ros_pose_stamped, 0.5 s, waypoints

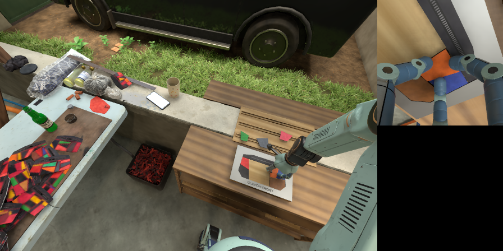R 418 -40 39, 1 0 -100, 54 -84 1, 26, tips 0 -20 146, 18 11 146, -19 11 147. Base. Camera 33 239 808, 49 22 -84, 42 -91 0
pose: {position: {x: 0.4183, y: -0.0397, z: 0.0386}, orientation: {x: 0.960, y: 0.279, z: 0.005, w: 0.003}}
gripper: {position: 0.0263}
thumb: {thumb_x: 0.0000, thumb_y: -0.0196, thumb_z: 0.1465}
index: {index_x: 0.0184, index_y: 0.0109, index_z: 0.1459}
middle: {middle_x: -0.0194, middle_y: 0.0113, middle_z: 0.1469}
base: {forward: 0.0000, left: 0.0000, turn_left: 0.000}

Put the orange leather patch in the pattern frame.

pose: {position: {x: 0.4178, y: -0.0408, z: 0.0378}, orientation: {x: 0.960, y: 0.279, z: 0.005, w: 0.003}}
gripper: {position: 0.0307}
thumb: {thumb_x: 0.0000, thumb_y: -0.0229, thumb_z: 0.1465}
index: {index_x: 0.0208, index_y: 0.0119, index_z: 0.1458}
middle: {middle_x: -0.0203, middle_y: 0.0123, middle_z: 0.1468}
